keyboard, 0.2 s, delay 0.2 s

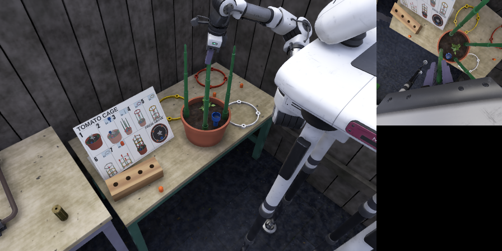R 77 576 870, -18 98 3, 9 -1 100, 13. Base. Camera 1153, 0 74 67, 100 0 0

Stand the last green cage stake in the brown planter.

> f13 w1 x13
